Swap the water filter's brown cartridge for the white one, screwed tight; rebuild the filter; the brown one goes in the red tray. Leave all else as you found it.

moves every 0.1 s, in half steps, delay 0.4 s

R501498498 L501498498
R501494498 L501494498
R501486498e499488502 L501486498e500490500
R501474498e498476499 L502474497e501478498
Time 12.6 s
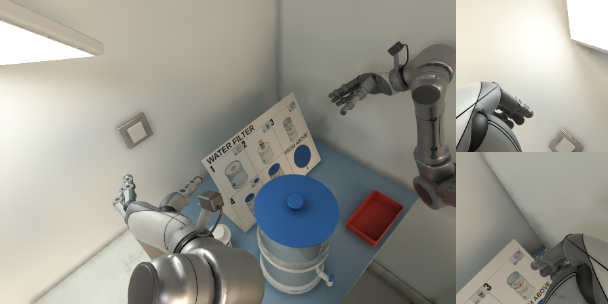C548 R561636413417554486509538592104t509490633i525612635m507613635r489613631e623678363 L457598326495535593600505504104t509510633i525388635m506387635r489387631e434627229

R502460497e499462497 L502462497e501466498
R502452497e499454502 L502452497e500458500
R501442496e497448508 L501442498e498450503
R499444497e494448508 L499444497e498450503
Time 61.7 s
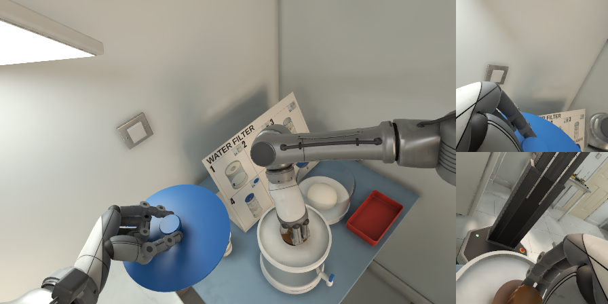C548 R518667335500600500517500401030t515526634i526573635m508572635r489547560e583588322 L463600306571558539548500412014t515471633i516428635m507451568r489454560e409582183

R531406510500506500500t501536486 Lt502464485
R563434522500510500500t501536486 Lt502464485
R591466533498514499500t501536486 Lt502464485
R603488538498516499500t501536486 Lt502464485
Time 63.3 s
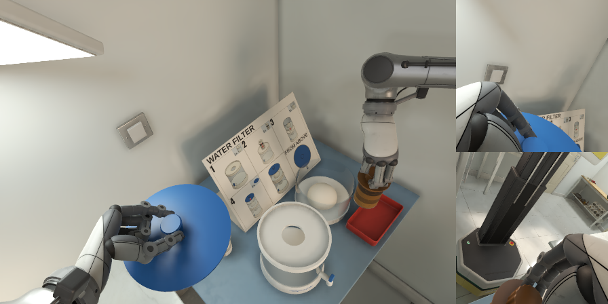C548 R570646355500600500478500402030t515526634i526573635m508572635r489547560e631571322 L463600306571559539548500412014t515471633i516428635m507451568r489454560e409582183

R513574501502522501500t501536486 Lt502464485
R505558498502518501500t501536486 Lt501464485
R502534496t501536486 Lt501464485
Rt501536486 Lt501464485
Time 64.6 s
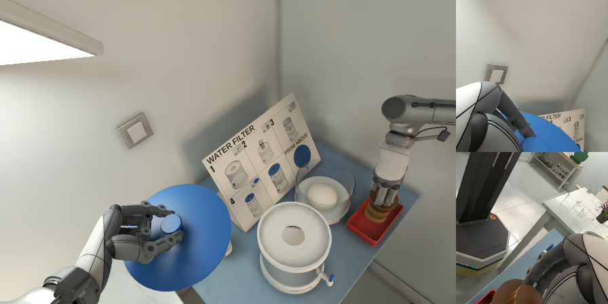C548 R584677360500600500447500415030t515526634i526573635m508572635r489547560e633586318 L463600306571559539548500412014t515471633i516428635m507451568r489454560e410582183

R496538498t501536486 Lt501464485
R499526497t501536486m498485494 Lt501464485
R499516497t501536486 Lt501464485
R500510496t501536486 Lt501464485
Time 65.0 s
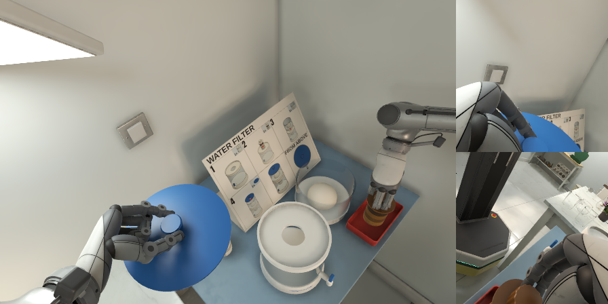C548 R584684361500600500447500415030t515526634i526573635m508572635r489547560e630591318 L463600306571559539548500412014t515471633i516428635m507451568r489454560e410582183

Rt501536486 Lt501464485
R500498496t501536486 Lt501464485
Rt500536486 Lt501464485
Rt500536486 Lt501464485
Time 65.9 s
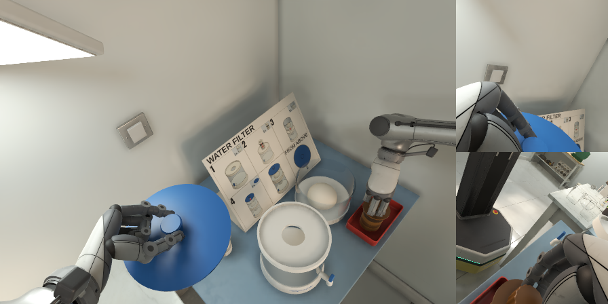C548 R583692361500600500447500415030t515526634i526573635m506572635r489547560e625596318 L463600306571559539548500412014t515471633i516428635m507451568r489454560e410583183

R501492498i500501500m500501500 Lt501464485
R499480497i500501500m500501500 Lt501464485
R500464496t500499500i500502500m500502500 Lt501464485
R500442496500504500500t499496500i500505500m500505500r500499502 Lt501464485
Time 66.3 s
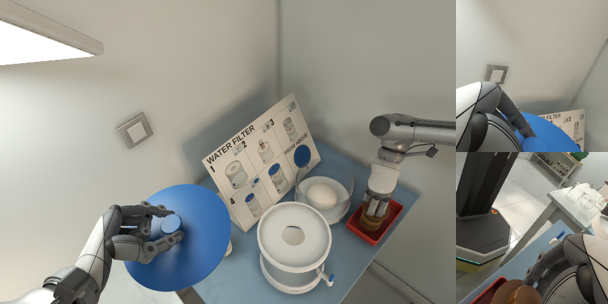C548 R583692361500600500446500416033t514524634i526575636m506573635r489547560e624596318 L463600306571559539548500412014t515471633i516428635m507451568r489454560e410583183

R497422497500512500500t499493500i499508500m500508500r500498505e534452507 Lt501464485
R478412494500522500500t499492500i499509500m500510500r500499506e538444504 Lt501464485
R453414492500532500500t499494500i500507500m501508500r500499506e529446504 Lt500464485
R424436487499534502500i500503500r500499505 Lt500464485
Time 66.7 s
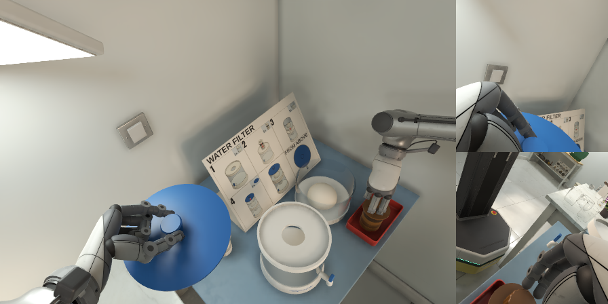C548 R583688361500600500446500416036t514523634i526577636m506575635r489547560e627594318 L463600306571559539548500412014t515471633i516428635m507451568r489454560e410583183

R405460487499532502500r500498504 Lt500464485
R391484483499528502500m500501500 Lt500464485
R388494484499528502500 Lt500464485
R388498484499528502500r500500501e449510514 Lt500464485
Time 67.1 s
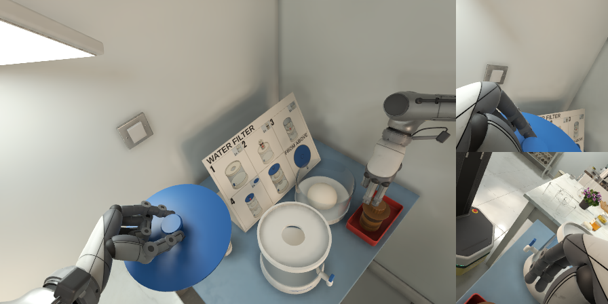C548 R577671360501600501432501426055t513515634i526587636m507586635r489545568e636582318 L463600306571559539548500412014t515471633i516428635m507451568r489454560e410583183

R389498482502526501500 Lt500464485
R389496482502526501500 Lt500464485
R389498482502526501500 Lt500464485
R388498484501526503500 Lt500464485
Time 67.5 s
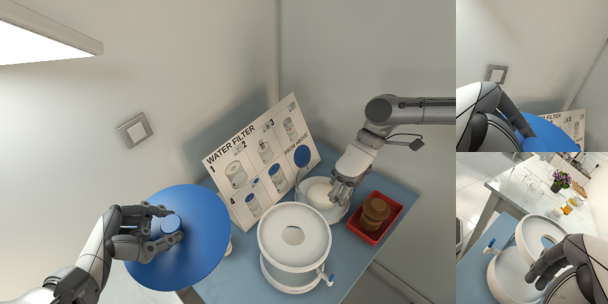C548 R555668358500600500419500442057t513514634i526587636m507587635r489543571e632581320 L463600306571559539548500412014t515471633i516428635m507451568r489454560e410583183

R388500484501526503500e430508510 Lt500464485
R389500482502528501500e425502510 Lt500464485
R389498482502528501500e419500509 Lt500464485
R389498482502526501500 Lt500464485
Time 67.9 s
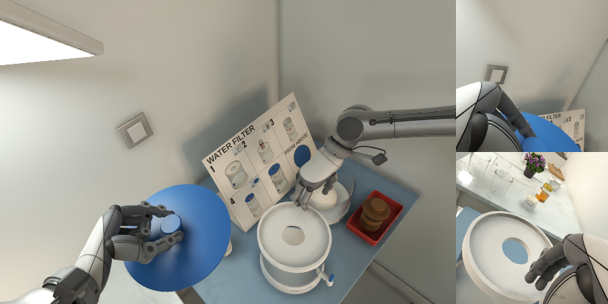C548 R532668355501600499409501458057t513514634i526587636m507587635r489543571e621583323 L463600306571559539548500412014t515471633i516428635m507451568r489454560e410582183

R390498485504526502500 Lt500464485
R388498484504526502500 Lt500464485
R390498485504528502500 Lt500464485
R388498484502528501500 Lt500464485
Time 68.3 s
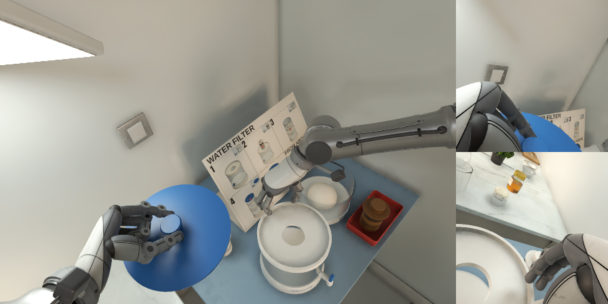C548 R510668352501600499403500476057t513514634i526587636m507587635r489543571e607583325 L463600306571559539548500412014t515471633i516428635m507451568r489454560e410583183

R391500483502526501500e398512478 Lt500464485
R397510484504528502500 Lt500464485
R409522487504528502500 Lt500464485
R434534490504524502500 Lt500464485
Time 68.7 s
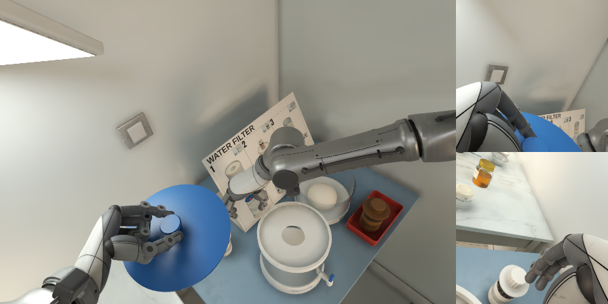C548 R487668350501600499400501495057t513514634i526587636m507587635r489543571e590584324 L463600306571559539548500412014t515471633i516428635m507451568r489454560e409582183

R463540494504520502500 Lt500464485
R488534497 Lt500464485
R501516498502506501500 Lt500464485
R504502500502502501500 Lt500464485
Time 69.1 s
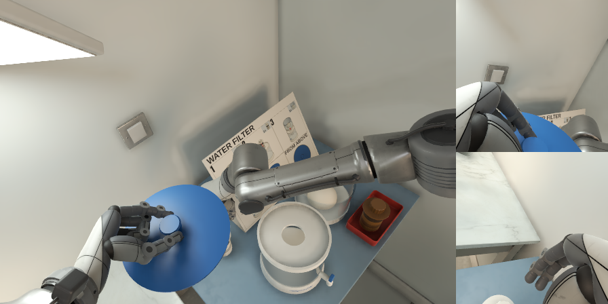C548 R467671348501600499401501514057t513514634i526587636m507587635r489543571e572587319 L463600306571559539548500412014t515471633i516428635m507451568r489454560e410582183

Lt500464485
Lt500464485
Lt500464485
Lt500464485
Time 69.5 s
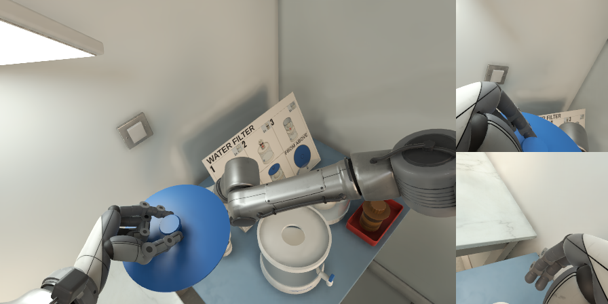C548 R463677347501600499402501521057t513514634i526587636m507587635r489543571e566593315 L463600306571559539548500412014t515471633i516428635m507451568r489454560e409582183

R506498496 Lt500464485
Lt499464485
Lt499464485
Lt499464485
Lt499464485
R507502499t500503500i500498500m500497500 Lt499464485
